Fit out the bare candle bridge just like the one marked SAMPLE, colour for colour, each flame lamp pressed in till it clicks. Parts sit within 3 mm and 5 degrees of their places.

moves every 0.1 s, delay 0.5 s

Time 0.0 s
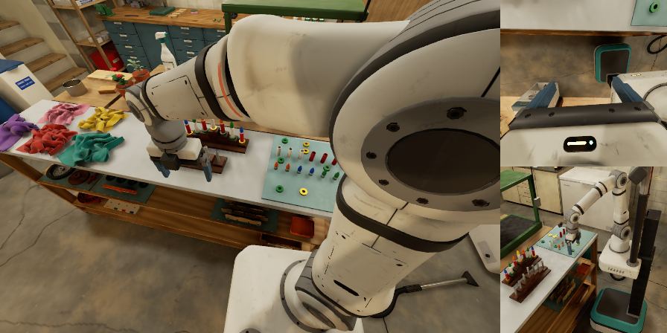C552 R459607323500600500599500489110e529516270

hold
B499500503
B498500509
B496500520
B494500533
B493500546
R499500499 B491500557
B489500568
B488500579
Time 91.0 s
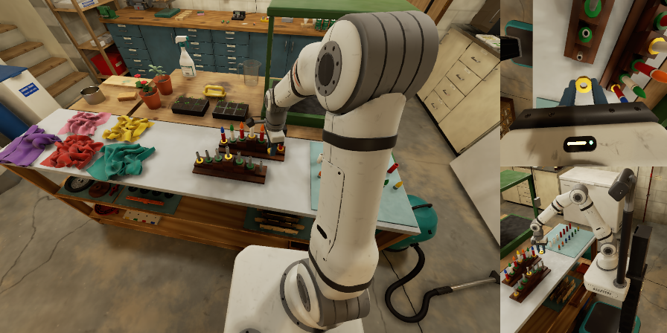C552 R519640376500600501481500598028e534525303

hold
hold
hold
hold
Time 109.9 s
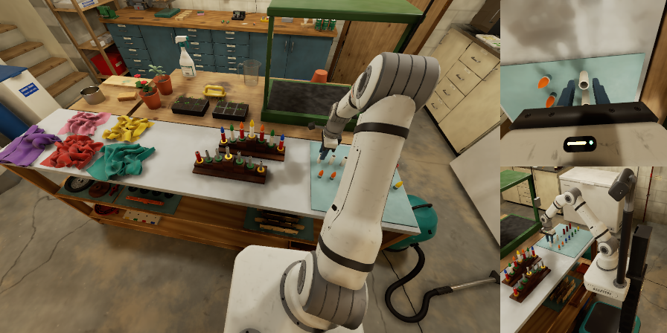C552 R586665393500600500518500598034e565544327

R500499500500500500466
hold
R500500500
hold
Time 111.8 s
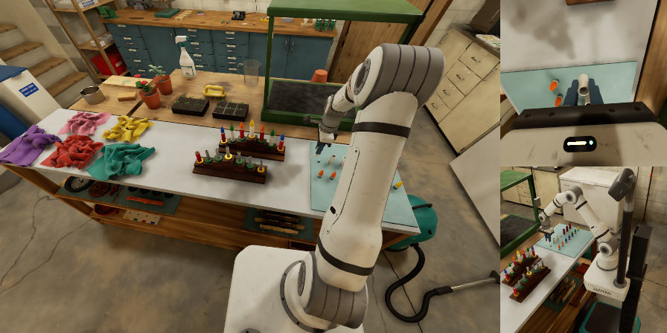C552 R574653393500600500518500598018e556536320

R447484497
R447484497
R447485497
R447486497
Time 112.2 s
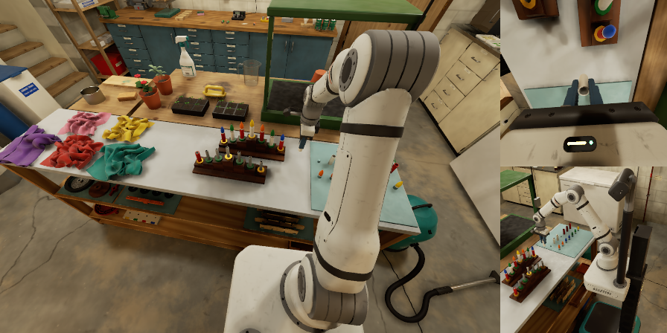C552 R552644391500600500519500598018e546531315

R447487497
R447487497
R447488497
R446489497
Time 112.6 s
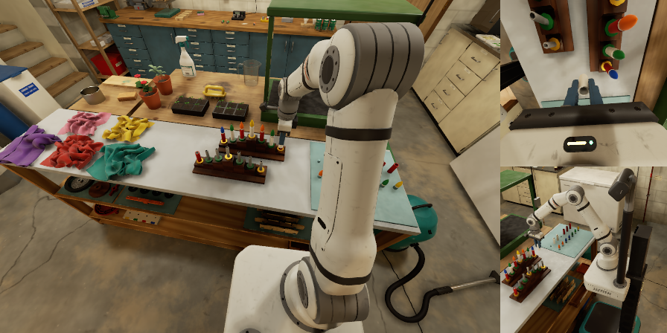C552 R530637390500600500519500598018e537529311

R446490497
R446490497
R446492496
R445494496
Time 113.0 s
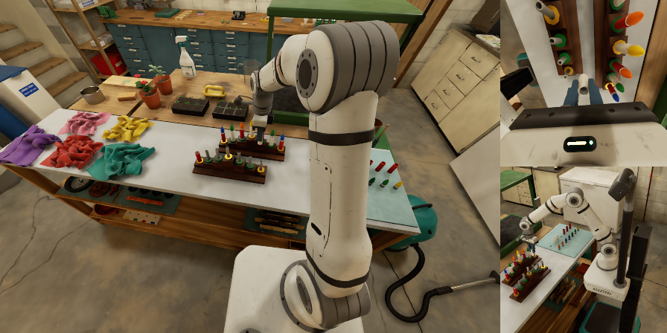C552 R507631389500600500519500598018e528529309

R446497497
R449502498
R456508498
R471512498
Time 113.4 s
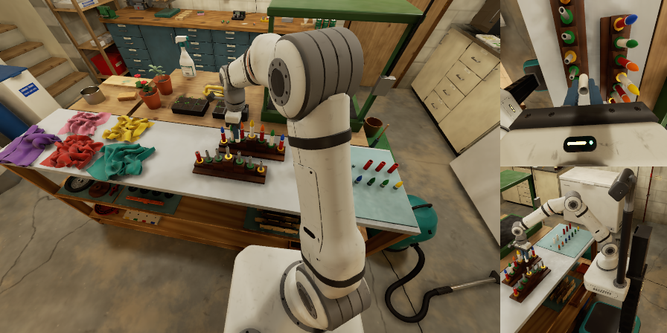C552 R484627387500600500519500598018e518532310

R485512499
R495508499
hold
hold
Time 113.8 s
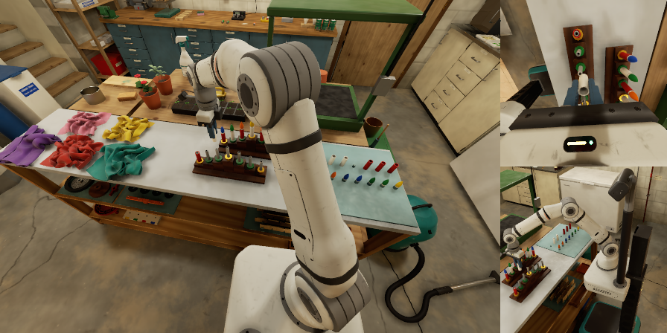C552 R461627386500600500519500598018e507538313

hold
hold
hold
hold
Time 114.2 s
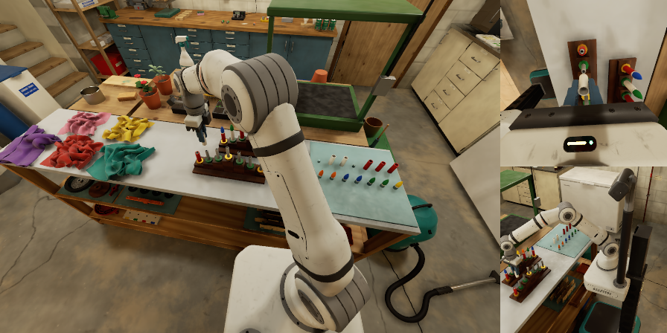C552 R455631386500600500519500598018e505540314

R500510500
R500520501
R500524501
R500521500
R501518499
R500519499
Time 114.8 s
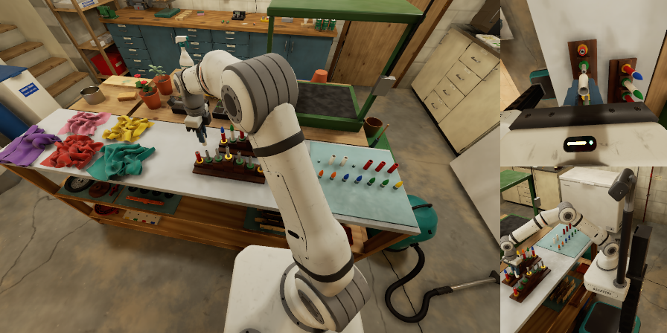C552 R455631386500600500519500598018e505540314

R500525500
R500530500
R500526500
R500516500
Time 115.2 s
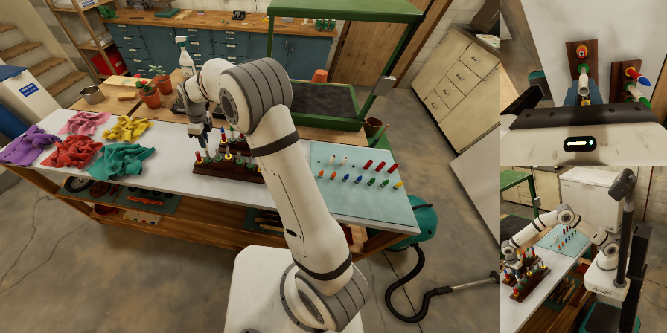C552 R455641386500600500519500598018e503543317

R500507500
hold
R500500500
hold
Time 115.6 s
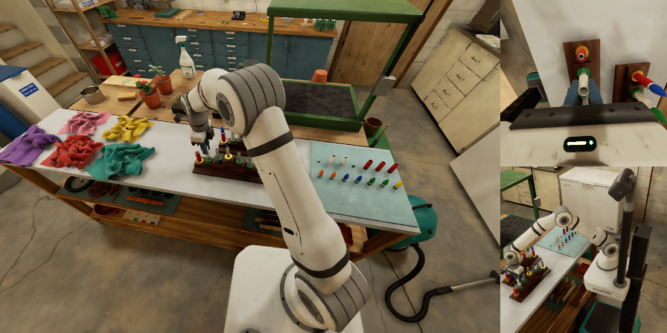C552 R455652386500600500519500598018e501547320

R500500500500500500516
hold
hold
hold
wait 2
